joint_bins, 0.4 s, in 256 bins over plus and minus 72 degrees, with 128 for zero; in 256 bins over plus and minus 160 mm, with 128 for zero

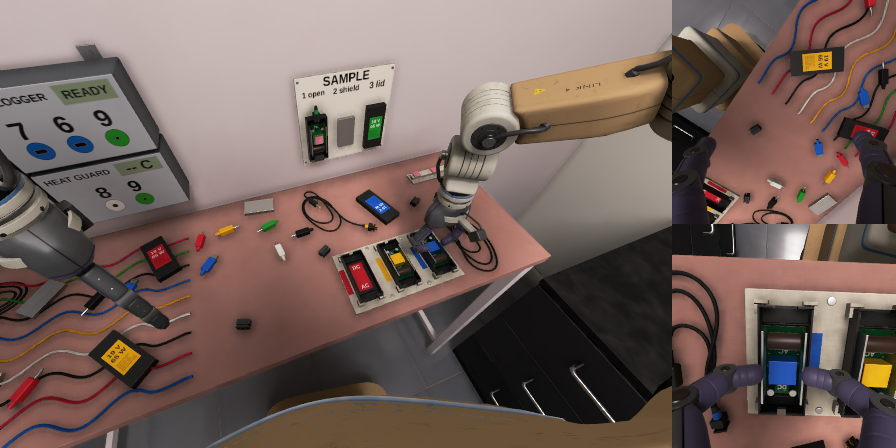R joints 104 34 -123 99 -65 9 54, 382 -291 30, -6 -1 -100, -17 99 0, 32, tips 0 -26 131, 0 23 131. L joints 135 35 -111 133 -70 30 56, 287 232 209, 0 0 -100, 64 76 0, 126, tips 0 75 146, 0 -74 147. Torso joints 602. Base. Head -10 51. Camera 92 -14 529, 62 -11 -78, -18 -98 0

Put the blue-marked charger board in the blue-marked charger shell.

128 128 128 128 128 128 128 79 128 119 130 128 138 131 128 128 128 128 128 128 128 255 128 128 128 128 128 128 128 128 128 128 128 128
